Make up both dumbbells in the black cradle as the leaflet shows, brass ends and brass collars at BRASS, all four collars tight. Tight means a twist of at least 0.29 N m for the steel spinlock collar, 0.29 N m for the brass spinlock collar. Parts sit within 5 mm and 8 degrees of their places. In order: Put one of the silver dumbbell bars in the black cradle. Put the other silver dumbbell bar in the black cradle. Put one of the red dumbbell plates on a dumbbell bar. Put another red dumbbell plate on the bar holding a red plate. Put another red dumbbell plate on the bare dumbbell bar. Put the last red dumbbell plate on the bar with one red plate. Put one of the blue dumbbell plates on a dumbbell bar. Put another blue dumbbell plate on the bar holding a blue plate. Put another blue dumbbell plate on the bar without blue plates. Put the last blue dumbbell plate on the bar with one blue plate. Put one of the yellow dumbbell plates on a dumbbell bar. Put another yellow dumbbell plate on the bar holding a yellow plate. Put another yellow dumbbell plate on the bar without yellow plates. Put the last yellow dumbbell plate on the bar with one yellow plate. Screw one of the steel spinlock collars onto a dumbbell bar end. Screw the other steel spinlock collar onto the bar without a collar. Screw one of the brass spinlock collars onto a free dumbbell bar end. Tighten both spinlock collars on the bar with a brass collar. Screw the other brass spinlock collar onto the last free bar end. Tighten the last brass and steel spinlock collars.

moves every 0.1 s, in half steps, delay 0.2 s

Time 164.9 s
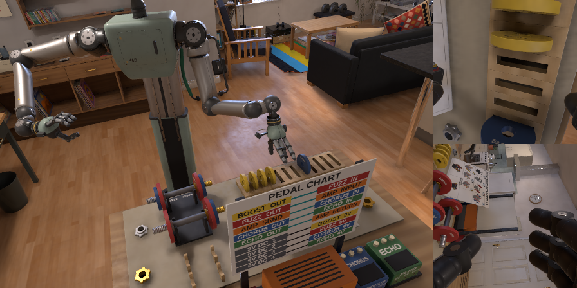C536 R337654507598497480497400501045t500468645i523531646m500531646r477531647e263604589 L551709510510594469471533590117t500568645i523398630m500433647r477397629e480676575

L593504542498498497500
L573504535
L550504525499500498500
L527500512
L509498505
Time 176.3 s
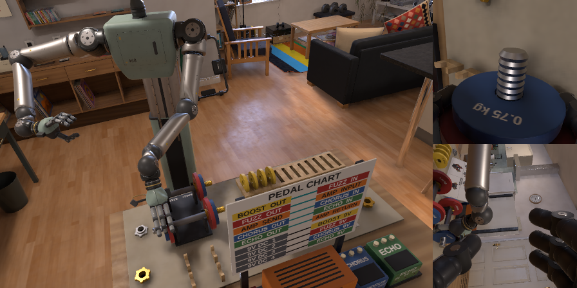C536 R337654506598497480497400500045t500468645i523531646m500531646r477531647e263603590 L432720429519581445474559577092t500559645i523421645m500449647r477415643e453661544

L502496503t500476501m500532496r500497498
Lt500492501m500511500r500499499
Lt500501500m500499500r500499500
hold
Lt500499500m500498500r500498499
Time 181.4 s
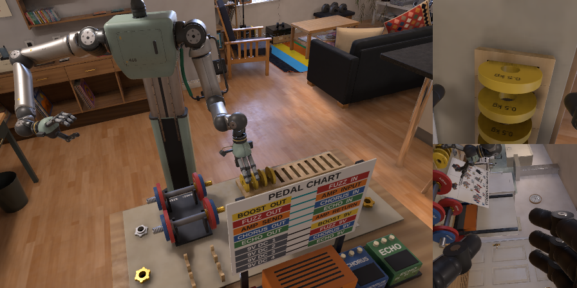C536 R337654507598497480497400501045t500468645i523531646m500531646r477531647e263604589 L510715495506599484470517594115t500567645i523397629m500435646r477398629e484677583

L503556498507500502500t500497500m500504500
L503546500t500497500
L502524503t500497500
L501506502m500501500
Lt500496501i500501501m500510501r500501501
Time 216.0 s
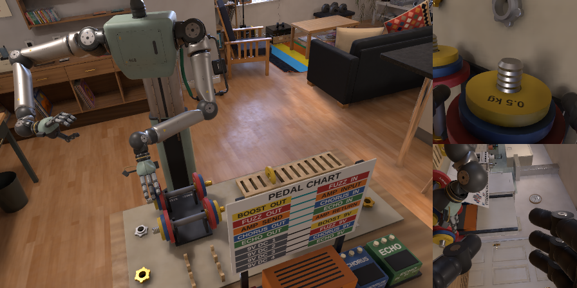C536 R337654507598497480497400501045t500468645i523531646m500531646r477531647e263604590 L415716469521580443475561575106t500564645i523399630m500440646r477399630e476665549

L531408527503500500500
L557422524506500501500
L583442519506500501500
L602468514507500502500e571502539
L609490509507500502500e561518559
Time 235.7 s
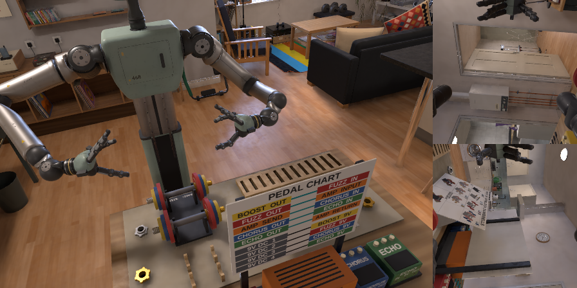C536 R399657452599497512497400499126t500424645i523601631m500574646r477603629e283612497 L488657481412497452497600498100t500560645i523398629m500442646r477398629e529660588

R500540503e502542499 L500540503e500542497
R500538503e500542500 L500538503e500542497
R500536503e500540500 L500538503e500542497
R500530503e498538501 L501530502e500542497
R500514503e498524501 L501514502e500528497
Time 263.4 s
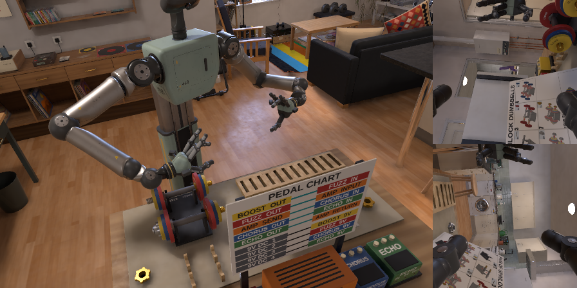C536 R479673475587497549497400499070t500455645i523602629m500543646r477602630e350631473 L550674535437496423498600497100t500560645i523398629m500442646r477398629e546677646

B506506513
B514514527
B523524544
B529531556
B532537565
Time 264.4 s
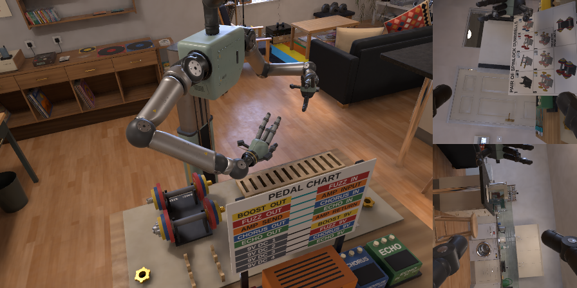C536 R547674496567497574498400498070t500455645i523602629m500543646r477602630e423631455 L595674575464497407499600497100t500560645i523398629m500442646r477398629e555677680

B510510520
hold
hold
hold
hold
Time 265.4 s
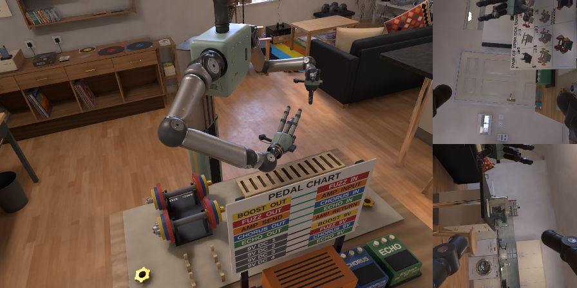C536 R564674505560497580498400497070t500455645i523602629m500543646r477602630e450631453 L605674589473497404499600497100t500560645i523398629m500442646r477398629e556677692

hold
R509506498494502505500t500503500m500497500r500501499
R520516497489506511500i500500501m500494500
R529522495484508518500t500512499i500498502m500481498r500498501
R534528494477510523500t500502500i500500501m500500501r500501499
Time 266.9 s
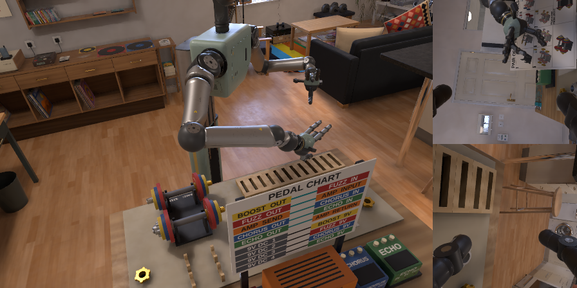C536 R587695499562559551548419535064t500459645i523602629m500540647r477602630e467636451 L604673588473497404499600497100t500560645i523398629m500442646r477398629e556677692

R542534492474514525500
R542534492474512525500
R542534492474512525500
R542534492474514525500
R542536492474514525500
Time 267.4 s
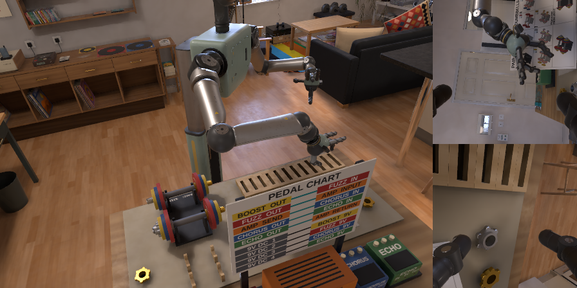C536 R598705496549582528569443545064t500459645i523602629m500540647r477601630e490640453 L604674589473497404499600497100t500560645i523398629m500442646r477398629e556677692

R542536492475512527500e613488544
R542536492475512527500
R542534492474512525500
R541536494474512525500e612476575
R538534493476512524500e606474585
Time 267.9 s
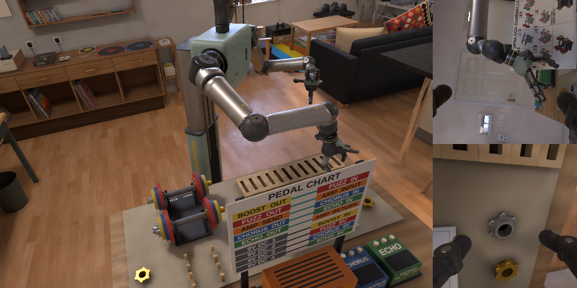C536 R610716493529596503585473545064t500459645i523602629m500540647r477601630e519639463 L604674589473497404499600497100t500560645i523398629m500442646r477398629e556677692

R532526493479510519500e585480581
R522518496485508514500
R508508497
R499502498
hold
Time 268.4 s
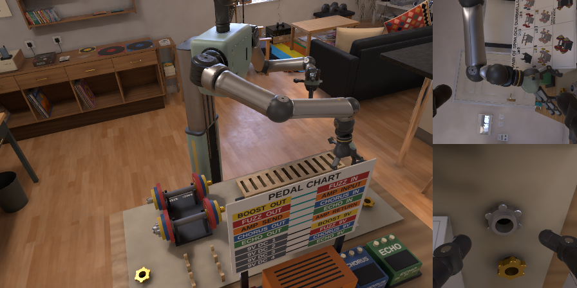C536 R619724491510598484591497541064t500459645i523602629m500540647r477601630e542634483 L605674589473497404499600497100t500560645i523398629m500442646r477398629e556677692

hold
R501516494t500502500m500498500
R506534488498500501500t500501500m500499500
R506546482498498501500t500507499i500498502m500489498r500500499
R508548481t500501500i500501500m500499500r500501499
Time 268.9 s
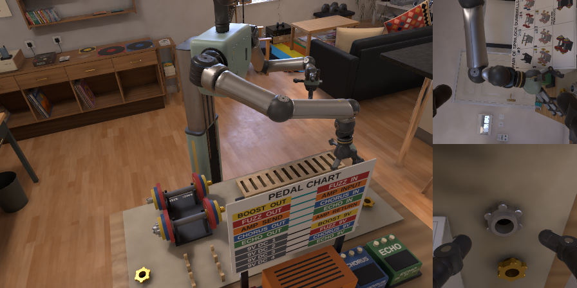C536 R619726489510598484591497541063t500459645i523602629m500540647r477601630e544634484 L604674589473497404499600497100t500560645i523398629m500442646r477398629e556677692

R504544482500498500500t500503500m500496500
R501538489t500501500m500502500
R499532493t500501500r500504496
R500528497m500501500r500503497
R500518497r500503497
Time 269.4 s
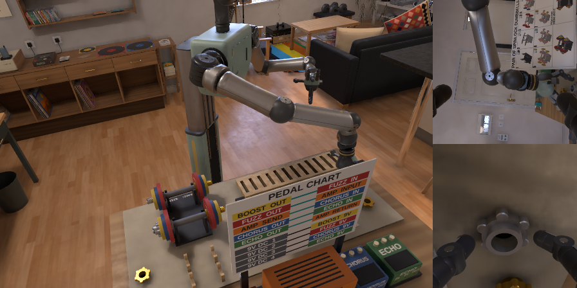C536 R621738485509598484591498542055t500462645i523602630m500535646r477600631e546639491 L604674589473497404499600497100t500560645i523398629m500442646r477398629e556677692

Rr500502498
R498510497
hold
Rt500502501i500501499m500498500r500503497
Rt500505501m500495500
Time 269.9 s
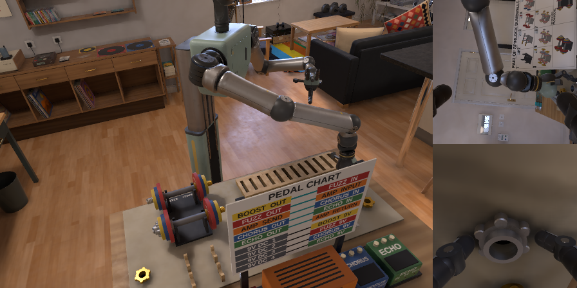C536 R621740485509598483591499542057t500462644i523601630m500536647r477599632e548641494 L604674589473497404499600497100t500560645i523398629m500442646r477398629e556677692

Rt500508500m500491500
Rt500512500m500489500
Rt500512500m500489500
Rt500512500m500499500
Rt500512500
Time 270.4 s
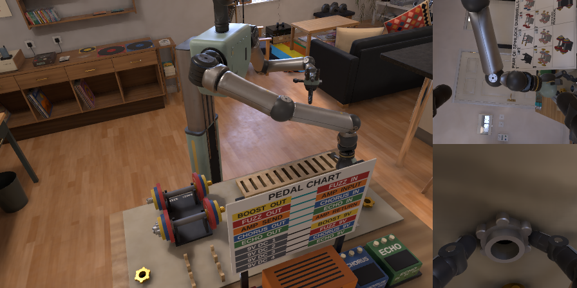C536 R621740485508598483591500542048t500464645i523601631m500529647r477599632e548641494 L604673589473497404499600497100t500560645i523398629m500442646r477398629e556677692

Rt500505499i500501499m500492498r500503497
Rt500510497i500498502m500482495r500499500
Rt500516496i500495504m500475492r500496503
R502508499i500493506m500480493r500495504
R500496500i500493505r500496503
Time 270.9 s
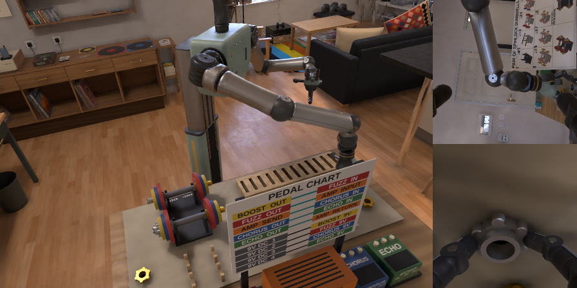C536 R621740485508598483591500541041t500465645i523599632m500523646r477596635e548641494 L604674589473497404499600497100t500560645i523398629m500442646r477398629e556677692

R500482500i500493505r500498502
R497460502t500518496i500494504r500498501
R489440509i500494504m500480493
R478426514502500496500i500495503m500479493r500498501
R472422516505498494500t500516496r500496502
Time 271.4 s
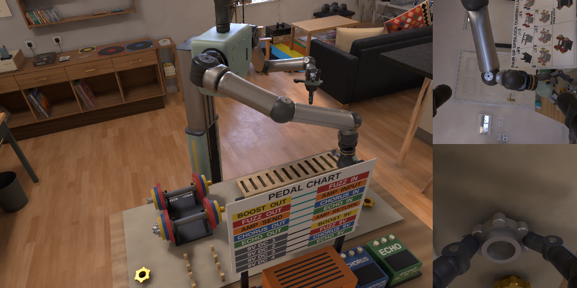C536 R621735486509598483591498542040t500467645i523589640m500524646r477589640e546639491 L605674589473497404499600497100t500560645i523398629m500442646r477398629e556677692

R466438511515494486500i500498501r500495503
R461456508522490480500i500497501r500495503e418496414
R452462507526488475500e401502412
R450460511528486474500i500497501r500497501
R447460513528486474500i500496502
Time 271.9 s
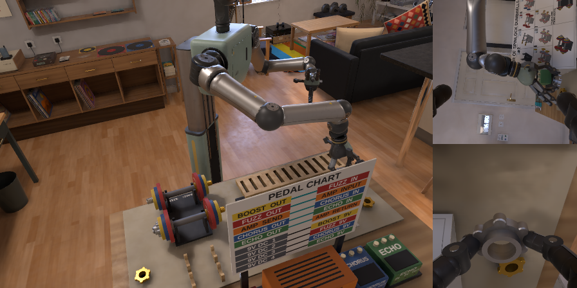C536 R615720489520598493588485545040t500467645i523584642m500524646r477584642e532635472 L605674589473496404499600497100t500560645i523398629m500442646r477398629e556677692

R450458514528488474500i500495502
R449460512528488474500r500497501
R450460511528486474500
R451460512528486474500
R451460512526486472500
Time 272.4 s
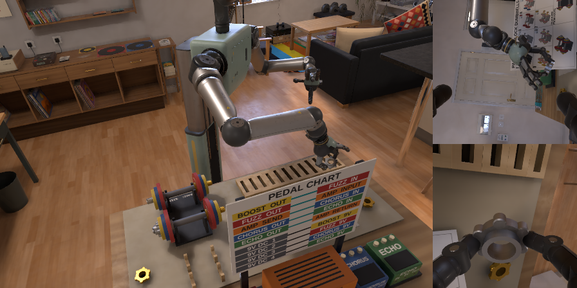C536 R602709493543589519575454547040t500467645i523578645m500524646r477581644e502636455 L604673589473497404499600497100t500560645i523398629m500442646r477398629e556678692

R451460512526486472500
R451460512528488474500
R451462512528488474500
R453462511526486472500
R453462514526486472500
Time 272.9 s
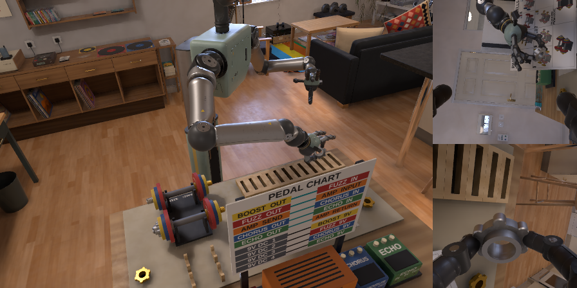C536 R588697497560566546553425539040t500467645i523577645m500524646r477579645e475635450 L604673589473497404499600497100t500560645i523398629m500442646r477398629e556678692

R453460514528488474500
R453460514528488474500
R453462514526488472500
R453464514525486473500
R453462514526486475500
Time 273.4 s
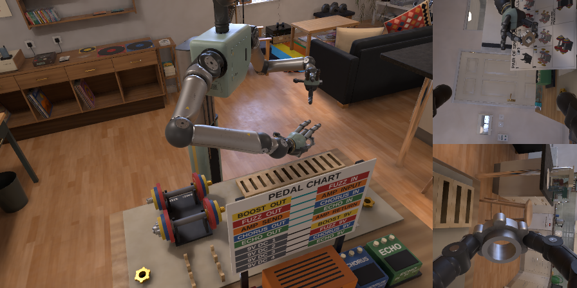C536 R576685501566536566528407523040t500467645i523577645m500524646r477579645e457631451 L604673588473497404499600497100t500560645i523398629m500442646r477398629e556678692

R455462514526488475500
R457466513523488474500
R466472511521490478500
R476478508516494485500
R486488505
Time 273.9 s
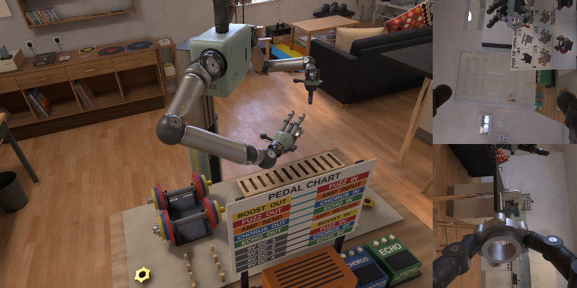C536 R565676504563507577505400505040t500467645i523577645m500524646r477579645e450628453 L604673588473497404499600497100t500560645i523398629m500442646r477398629e556678692

hold
R498498504502498499500
hold
hold
R498498501 B500500499
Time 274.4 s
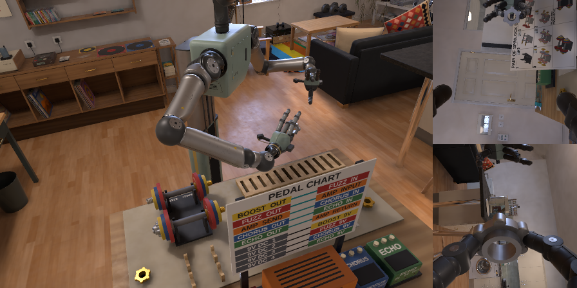C536 R562673505561497579498400497040t500467645i523577645m500524646r477579645e449629453 L604673588473497404499600497100t500560645i523398629m500442646r477398629e556678692

B495495491
B487487477
B478479461
B470473447
B464468437
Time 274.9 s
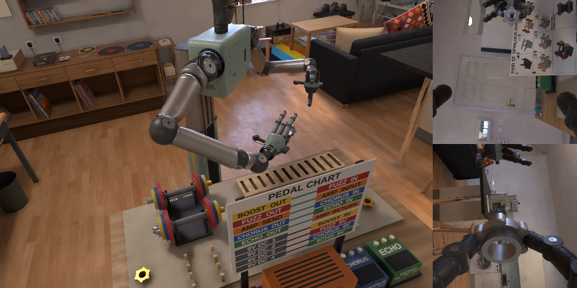C536 R558673503563497578499400497040t500467645i523577645m500524646r477579645e442630453 L602674584470496405498600497100t500560645i523398629m500442646r477398629e556678689

B461465432
B461466433
B465469438
B471474447
B478480460
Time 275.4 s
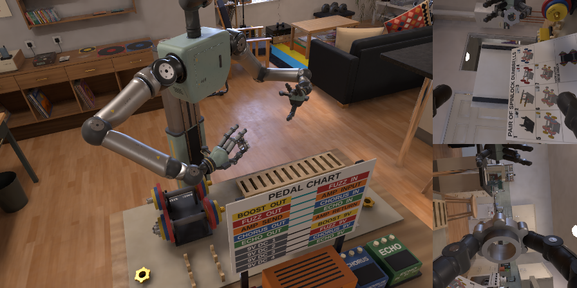C536 R507673483579496561497400498040t500467645i523577645m500524646r477579645e386629462 L570673552449497414499600497100t500560645i523398629m500442646r477398629e550678665

B487488476
B496494489
B500490486
B500479473
B498467457
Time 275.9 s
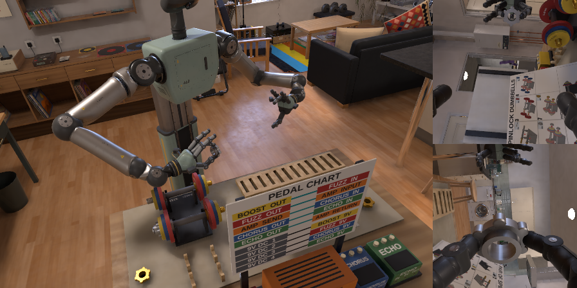C536 R480673477586497550497400498040t500467645i523577645m500524646r477579645e357630472 L551673538438497421498600497100t500560645i523398629m500442646r477398629e546677652

B497457444
B497451435
B496449432
B496450433
B497456440
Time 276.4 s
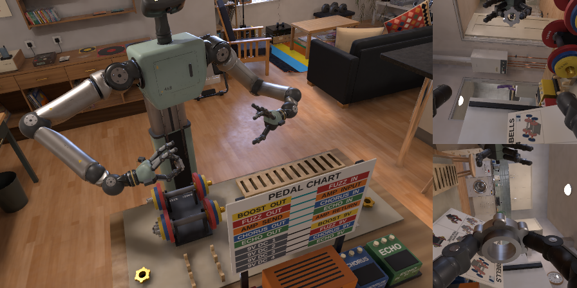C536 R440673460594496533497400498040t500467645i523577645m500524646r477579645e323629478 L521673506424497435498600498100t500560645i523398629m500442646r477398629e540678624

B498463449
B498473463
B499485480
hold
hold
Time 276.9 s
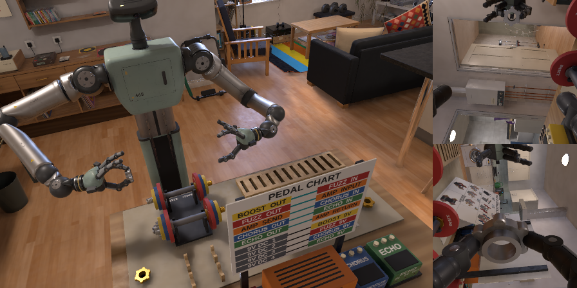C536 R399673451599496514496400499040t500467645i523577645m500524646r477579645e284630492 L488673482414497450497600498100t500560645i523398629m500442646r477398629e527678591

hold
hold
hold
hold
hold
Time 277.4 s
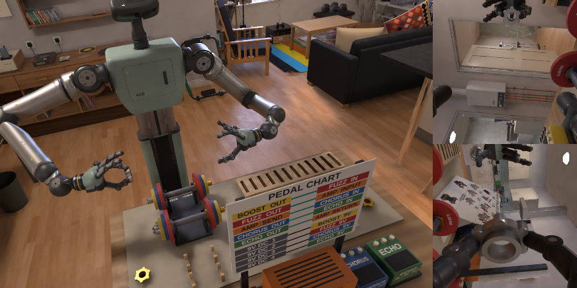C536 R401673452599497514497400499040t500467645i523577645m500524646r477579645e283630493 L489674482413496450497600498100t500560645i523398629m500442646r477398629e526678589

hold
hold
R495512509493500498500
R485528517484502495500
R476548524475502494500
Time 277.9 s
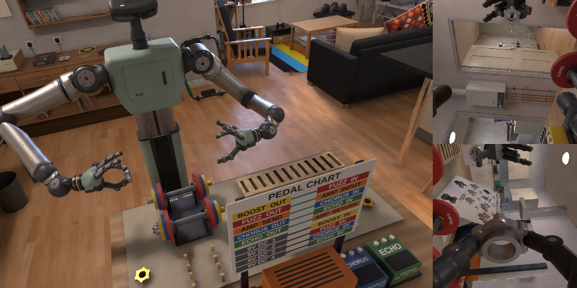C536 R400673452599496514496400500040t500467645i523577645m500524646r477579645e283630493 L488674481413497450497600498100t500560645i523398629m500442646r477398629e526678589

R472562526468502492500
R478576527468502492500
R488586524474502492500
R498594520484502495500
R507600515
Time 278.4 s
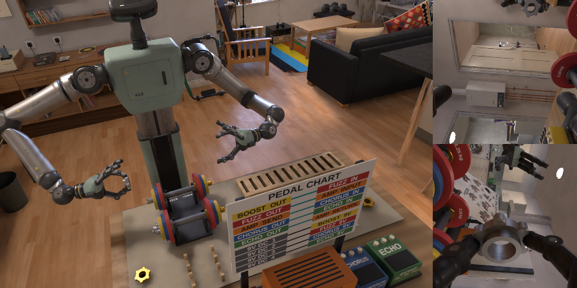C536 R394687457599494514491403522040t500467645i523577645m500524646r477579645e283634494 L488673482413497450497600498100t500560645i523398629m500442646r477398629e526678589

R514598512
R517592509
R516574508
R512552506
R505526504
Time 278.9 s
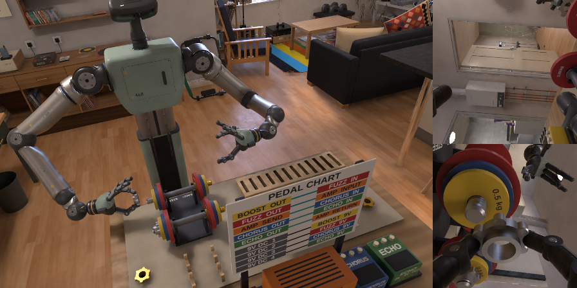C536 R396716461599493514489405529040t500467645i523577645m500524646r477579645e292652492 L488674481413497450497600498100t500560645i523398629m500442646r477398629e526678589

hold
R498498501
hold
hold
hold
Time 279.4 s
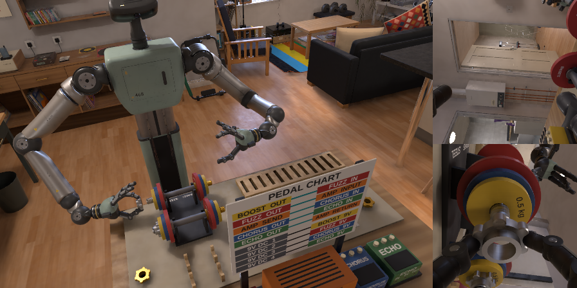C536 R397721462599493514489405529040t500467645i523577645m500524646r477579645e296657492 L488673482413497450497600498100t500560645i523398629m500442646r477398629e526678589

R512498503
R525500506
R525500509500500497500
R517500509
R513498507500500500500
R512498506
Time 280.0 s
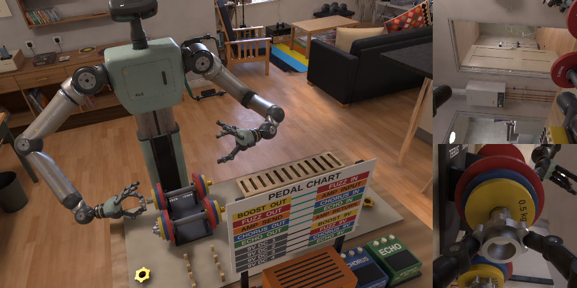C536 R401721462599492513489405529040t500467645i523577645m500524646r477579645e297659491 L488674481413497450497600498100t500560645i523398629m500442646r477398629e526678589

R512498506
R512498506503500500500m500478492r500499501
R512496506515500503500
R512496506529500508500
R511496504535500513500e496490495
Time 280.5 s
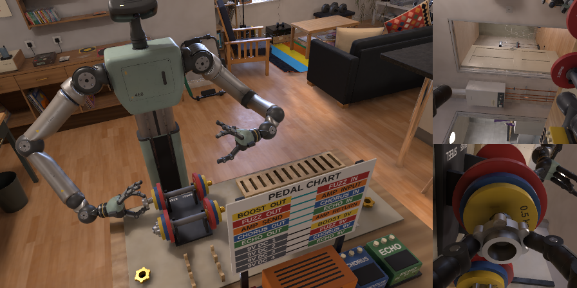C536 R403722463599492513489405529039t500468644i523577645m500525646r477579645e298660491 L488673481413497450497600498100t500560645i523398629m500442646r477398629e526678589

R511494504538498513500
R511496504538498513500
R511496504537500512500
R511496504537500512500
R510496503539500511500
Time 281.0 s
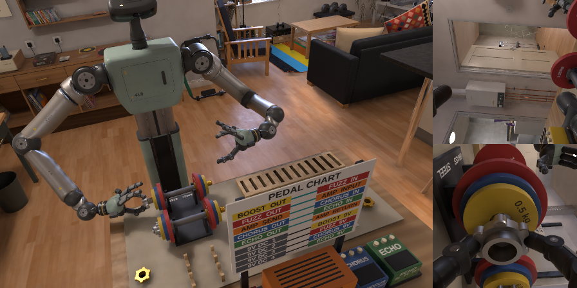C536 R404721463599498512498400501039t500468644i523577645m500525646r477578645e296657491 L488673481413497450497600498100t500560645i523398629m500442646r477398629e526677589

R510496503539500511500
R510496503537500512500
R510498503523498507500
hold
hold
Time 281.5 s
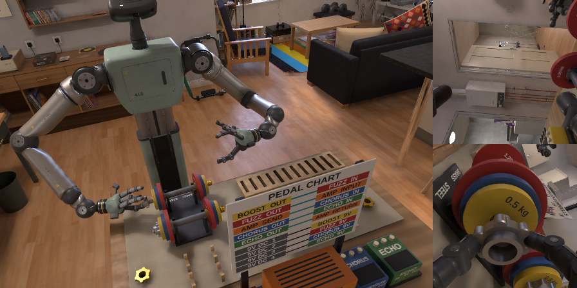C536 R404721463599506512510407464039t500468644i523577645m500525646r477578645e294655492 L488673481413497450497600498100t500560645i523398629m500442646r477398629e526677589

R501498502
R494498499
R494498499
R494498499
hold
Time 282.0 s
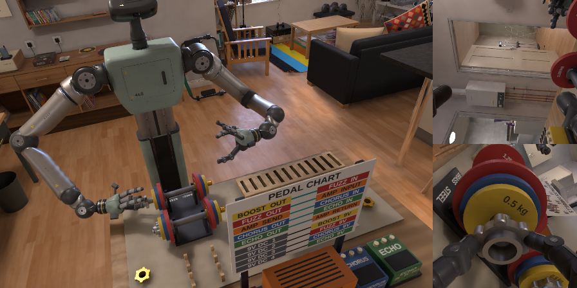C536 R404721463599506513511408461039t500468644i523577645m500525646r477578645e294654491 L488674481413497450497600498100t500560645i523398629m500442646r477398629e526677589

hold
Rt500507499m500488497
Rt500501500m500499500
Rt500499500m500501500
hold
Rt500500499m500501500
Rt500499500
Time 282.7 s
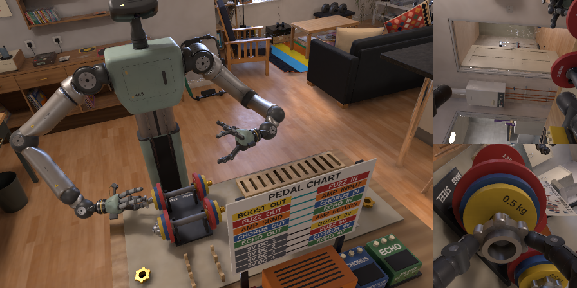C536 R403721462599506513510408461043t500466645i523577645m500526646r477578645e294654492 L488674482413497450497600498100t500560645i523398629m500442646r477398629e526677589

Rt500495500i500502499m500505500r500502499
Rt500491500i500512494m500511500r500513493
Rt500489500i500517491m500514500r500517490
Ri500514492m500512500r500517489
Rt500496500i500513491m500507500r500512491
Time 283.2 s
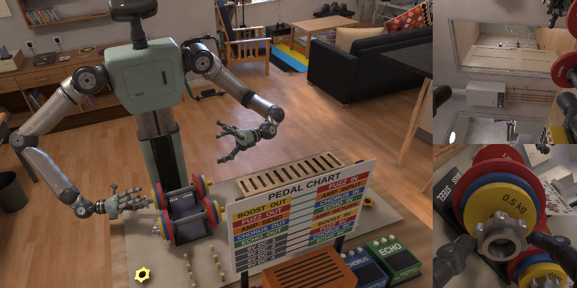C536 R403721462599506513510408461056t500460645i523584642m500534646r477585642e294654492 L488674481413497450497600498100t500560645i523398629m500442646r477398629e526677589

Rt500499500i500510492r500509493
R501498502
Ri500503497r500503497
R501496502i500503497
R502494499r500501499
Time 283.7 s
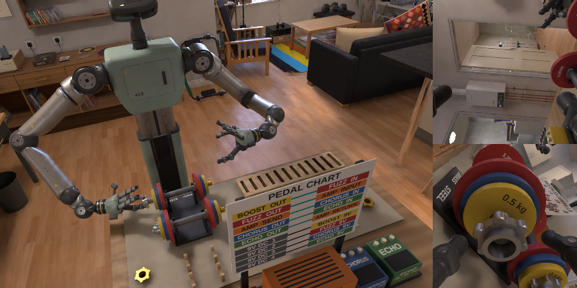C536 R403721462599506513510408461070t500455645i523600632m500542647r477602630e294654492 L488673482413497450497600498100t500560645i523398629m500442646r477398629e526677589

R502492499
R503492500
R503492500
R503492500
R503492500499500498500
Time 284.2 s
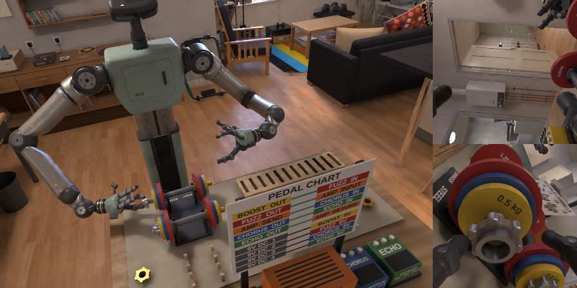C536 R404720462599506513511408461070t500455645i523599632m500543647r477603629e293654491 L488674481413497450497600498100t500560645i523398629m500442646r477398629e526677589

R503492500
R502484509
R496472524499500498500t500501500
R494460528496500498500t500503500
R497452515t500505500
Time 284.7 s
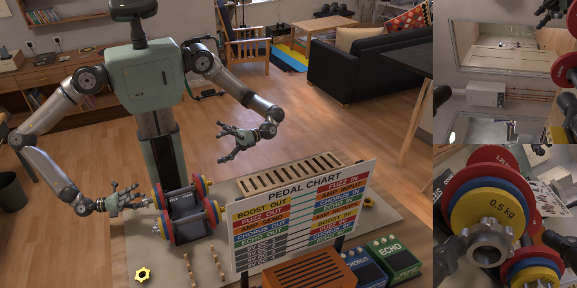C536 R404717462599505513510408462073t500452645i523599632m500543647r477603629e293653492 L488674481413497450497600498100t500560645i523398629m500442646r477398629e526677589

R503452498496500498500t500506500
R508456478496500498500t500507500
R513470462496500498500
R516488449496502498500t500506500
R518508448493502498500t500503501
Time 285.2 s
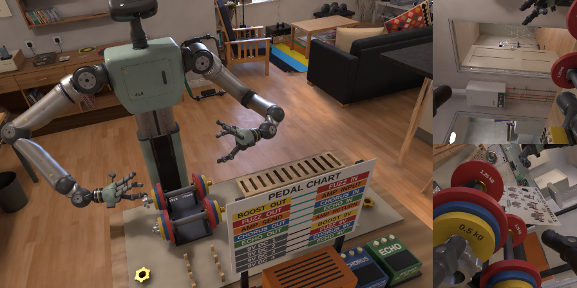C536 R405705463599504513509407464070t500455645i523599632m500543647r477603629e288646493 L488673482413497450497600498100t500560645i523398629m500442646r477398629e526677589

R517528459t500499501
R510540474496500498500t500496501
R504546495496500498500t500493501
R498548514496500501500t500492500e516520495
R493544536t500490500e507512499
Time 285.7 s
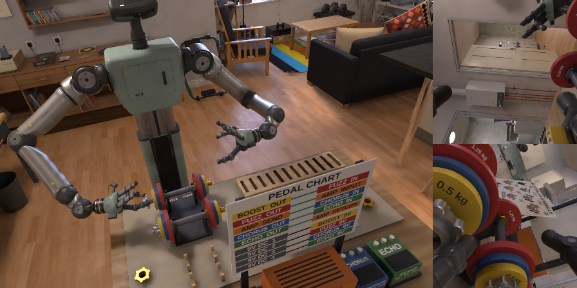C536 R408710452599503513507405468062t500463645i523599632m500543647r477603629e294652489 L488674481413497450497600498100t500560645i523398629m500442646r477398629e526677589

R488532550499500498500t500489500
R485514562499500498500t500490500
R485490559
R487472548499500498500
R492460532t500503500
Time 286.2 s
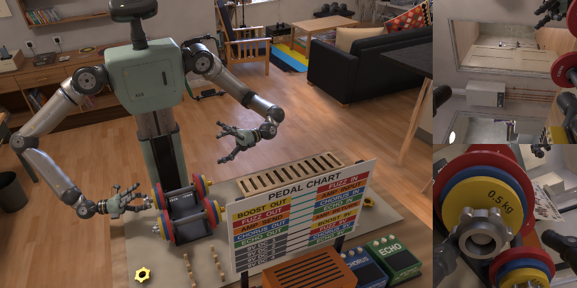C536 R406717461599503512506404472075t500450645i523599632m500543647r477603629e294654490 L488674481413497450497600498100t500560645i523398629m500442646r477398629e526678590

R499454511497500500500t500505500
R505454494t500506500
R510458474496500498500t500508500
R514470459493500498500t500510500
R518488448t500509500
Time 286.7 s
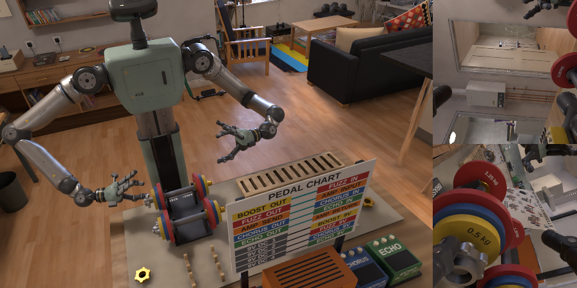C536 R405707466599503512506404473076t500449645i523599632m500543647r477603629e289647493 L488673482413497450497600498100t500560645i523398629m500442646r477398629e526678589

R518512445493502498500
R514530456
R509542475494500499500t500496500
R503548498494500499500t500494500
R499548518t500492500
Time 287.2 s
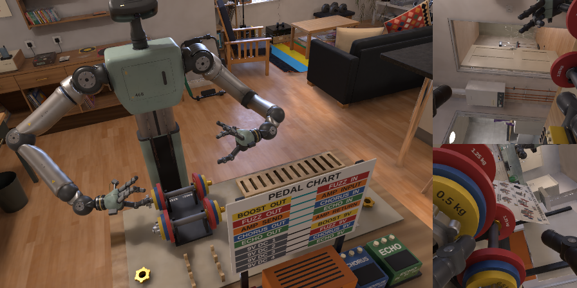C536 R409708454599501512504403476062t500463644i523600632m500543647r477603629e293651489 L488674481413497450497600498100t500560645i523398629m500442646r477398629e526678589

R494542538497500500500t500490501
R488530553t500489501i500504496
R485510562499500498500t500492500
R484488558499500498500
R488470547499500498500
